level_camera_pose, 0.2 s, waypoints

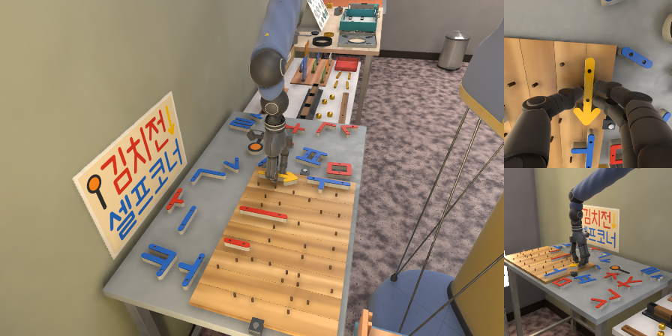R 43 684 830, 1 100 6, 32 -6 95, 17, tips 0 -20 176, 15 19 178, -15 19 178. Base. Camera 724, -3 62 78, 100 5 0
R511671458501600506532494595017t500500500i500500500m500500500 B500500500

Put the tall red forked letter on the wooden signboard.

R511668458501600506532494595018t500499500i500499500
